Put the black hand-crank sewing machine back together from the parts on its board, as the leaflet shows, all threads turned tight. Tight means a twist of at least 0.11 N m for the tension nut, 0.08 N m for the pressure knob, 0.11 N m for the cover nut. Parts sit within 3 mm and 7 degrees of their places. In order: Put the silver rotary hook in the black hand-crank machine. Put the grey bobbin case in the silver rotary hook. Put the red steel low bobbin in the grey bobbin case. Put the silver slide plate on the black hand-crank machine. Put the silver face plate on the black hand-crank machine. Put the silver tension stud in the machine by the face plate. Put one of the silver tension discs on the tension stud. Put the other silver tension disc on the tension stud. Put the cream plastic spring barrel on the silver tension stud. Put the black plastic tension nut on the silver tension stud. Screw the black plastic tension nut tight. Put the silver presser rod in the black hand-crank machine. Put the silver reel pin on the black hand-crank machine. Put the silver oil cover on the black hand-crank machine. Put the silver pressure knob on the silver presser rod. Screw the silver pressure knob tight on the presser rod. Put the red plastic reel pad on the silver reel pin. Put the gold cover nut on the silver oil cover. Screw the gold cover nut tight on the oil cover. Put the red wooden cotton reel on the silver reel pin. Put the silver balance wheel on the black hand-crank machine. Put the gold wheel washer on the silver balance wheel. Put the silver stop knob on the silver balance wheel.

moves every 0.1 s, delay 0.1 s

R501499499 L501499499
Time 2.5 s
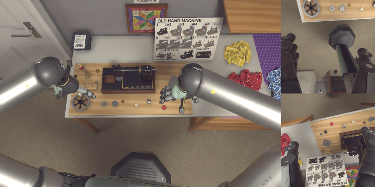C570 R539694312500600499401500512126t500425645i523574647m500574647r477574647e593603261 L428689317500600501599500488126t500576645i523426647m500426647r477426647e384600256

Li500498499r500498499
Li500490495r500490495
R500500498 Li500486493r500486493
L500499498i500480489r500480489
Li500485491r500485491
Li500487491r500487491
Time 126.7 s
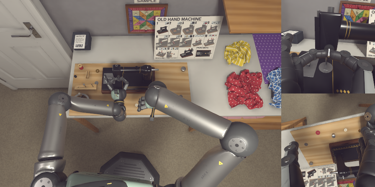C570 R514729312500600499401500513126t500425645i523574647m500574647r477574647e568639262 L463762371493494600600500507000t500511628i523422645m500494630r477423645e405706312

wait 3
Lt500498499m500504498
Lt500501500m500501500
Lm500499500
Lt500501500
Lt500501500m500499500
Lt500502500i500498499m500498500r500498499
Lt500506501i500495498m500493500r500495498
Lt500508501i500486492m500492500r500488494
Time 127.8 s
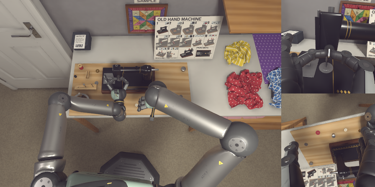C570 R514729312500600499401500513126t500425645i523574647m500574647r477574647e568639262 L463762371493494600600500507004t500513628i523422645m500491631r477422645e405706312

Lt500505500i500486492m500494500r500486492
Lt500501500i500487491r500486492
Li500488491r500488492
Li500490492r500490492
L500499495
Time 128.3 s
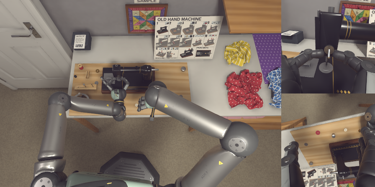C570 R514729312500600499401500513126t500425645i523574647m500574647r477574647e568639262 L463762371493494600600500507016t500518629i523403634m500485631r477402634e405706312

L500499490
L499499487r500495496
L499498486i500499499
L500499487r500497498
L500499488r500497497
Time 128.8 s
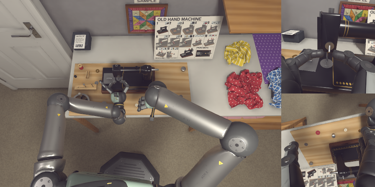C570 R514729312500600499401500513126t500425645i523574647m500574647r477574647e568639262 L463762366493494600600500507015t500517629i523398629m500484631r477400631e403708311

L500500491
hold
L500499498
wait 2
Ri500503499r500503499
Ri500511495r500511495
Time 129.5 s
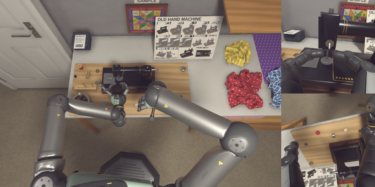C570 R514729312500600499401500513126t500425645i523574647m500574647r477574647e568639262 L463762363493494600600500507015t500517629i523398629m500484631r477397629e402710311

Ri500517491r500517491
Ri500521487r500521487
Ri500517489r500517489
Ri500511492r500511492
Ri500507494r500507494
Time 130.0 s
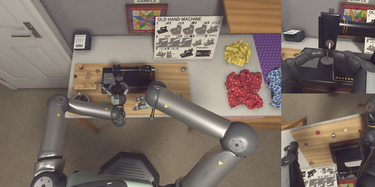C570 R514729312500600499401500513126t500424645i523597634m500574647r477597634e568639262 L463762363493494600600500507015t500517629i523398629m500484631r477397629e402710311

hold
hold
R503503501500497500500t500504500m500496500 L495493497497500500500
R507509506500493500500t500507500m500493500 L487485494493502499500
R511514510500489500500t500510500m500490500 L475476497489504499500
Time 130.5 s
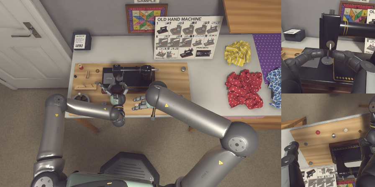C570 R515731313500600499400500510126t500426645i523602629m500571647r477602629e568639262 L461760363494497600600500506015t500517629i523398629m500484631r477397629e400709311

R514517512501485500500t500511500m500490500 L465470503485507499500
R514518512501485500500t500509500m500490500 L463471506485507499500
R512516510501487500500t500508500m500490500 L469477505487505499500
R512514509500488500500t500506499m500489499 L473482506488504500500
R513514509500487500500t500506499m500489499 L472483507488503500500e486433478
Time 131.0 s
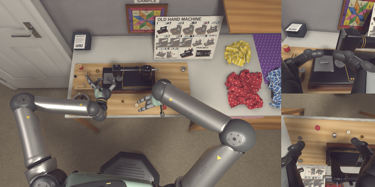C570 R522740320500600499401500485098t500440646i523602629m500556647r477602629e570643265 L445748364505521598600498496015t500517629i523398629m500484631r477397629e376687305

R515518511501484501500t500506499m500489498e506515509 L466479505486500498500e464457466
R517522513501480500500t500507500m500489495e509521511 L457477501483497494500e445481457
R520525516501478500500t500508500m500489490e509525513 L452476494481496492500e440502453
R523526517500476500500t500509500m500489487e507523512 L450476487480494491500e444513453
R525527516500475499500t500509496m500490489e507524512 L451476480479494493500e457510455
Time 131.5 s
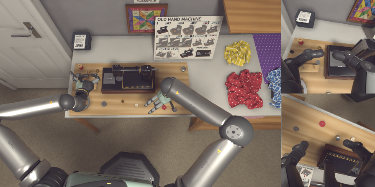C570 R531751327499600499412499452071t500449645i523602629m500537639r477602629e574651270 L423738365506548587599489500015t500517629i523398629m500484631r477397629e355668285

R528528516501475499500t500509493m500490494e506524511 L453475474478495495500e467503457
R528527516501475500500t500509490m500497497e506525510 L461476471478497497500
R529525517500475500500t500509488m500497499e506527510 L472475470480499498500
R529524518500475499500t500510490m500497500e503525510 L483478474483499499500
R528524519501475499500t500509493e501524510 L491483481488499499500
